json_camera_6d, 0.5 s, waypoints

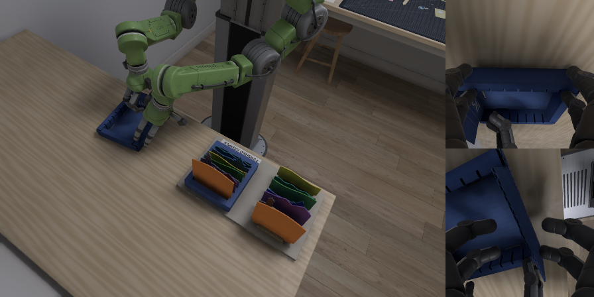R -268 -156 948, -5 60 80, 70 -55 46, 48, tips 18 -32 131, 18 32 131, -18 31 130, -18 -32 130. L -234 -72 897, -39 40 83, -41 74 -54, 116, tips 18 66 147, 18 -66 147, -18 -66 146, -18 66 147. Base. Camera 1574, 6 -56 -82
{"right": {"position": [-0.268, -0.156, 0.948], "rotation": [-0.715, -0.582, 0.388, 0.697, -0.550, 0.460], "gripper": 0.048, "thumb": [0.018, -0.032, 0.131], "index": [0.018, 0.032, 0.131], "middle": [-0.018, 0.031, 0.130], "ring": [-0.018, -0.032, 0.130]}, "left": {"position": [-0.234, -0.072, 0.897], "rotation": [0.827, 0.549, 0.125, -0.408, 0.737, -0.540], "gripper": 0.116, "thumb": [0.018, 0.066, 0.147], "index": [0.018, -0.066, 0.147], "middle": [-0.018, -0.066, 0.146], "ring": [-0.018, 0.066, 0.147]}, "base": [0.000, 0.000, 0.000]}

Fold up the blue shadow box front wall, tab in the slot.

{"right": {"position": [-0.249, -0.173, 1.005], "rotation": [-0.627, -0.618, 0.475, 0.779, -0.506, 0.369], "gripper": 0.048, "thumb": [0.018, -0.032, 0.131], "index": [0.018, 0.032, 0.131], "middle": [-0.018, 0.031, 0.131], "ring": [-0.018, -0.032, 0.131]}, "left": {"position": [-0.231, -0.067, 0.909], "rotation": [0.829, 0.550, 0.098, -0.424, 0.734, -0.530], "gripper": 0.115, "thumb": [0.019, 0.066, 0.147], "index": [0.018, -0.066, 0.147], "middle": [-0.018, -0.052, 0.150], "ring": [-0.018, 0.051, 0.149]}, "base": [0.000, 0.000, 0.000]}
